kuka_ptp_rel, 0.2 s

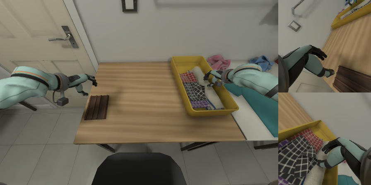R joints 37 83 -38 104 71 -51 53, 541 -399 107, 11 0 -99, 99 4 11, 33, tips 13 17 104, 18 62 105, 3 63 105. L joints 32 82 -21 136 79 -65 52, 431 223 182, 15 -8 -99, -85 50 -17, 44, tips 13 -11 105, 18 -67 105, 3 -68 105. Torso joints 233. Base. Head 0 46. Camera 143 0 548, 59 0 -81, 0 -100 0

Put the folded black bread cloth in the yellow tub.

R: PTP_REL {A1 -5.01, A2 -0.58, A3 2.43, A4 1.93, A5 -10.97, A6 5.66, A7 4.35}
R: GRIP(31.6)
R: SET_thumb({thumb_x 0.1, thumb_y -0.5, thumb_z -0.4})
R: SET_index({index_x -0.5, index_y -0.6, index_z 0.5})
R: SET_middle({middle_x 0.0, middle_y -1.4, middle_z -0.2})
L: GRIP(44.3)
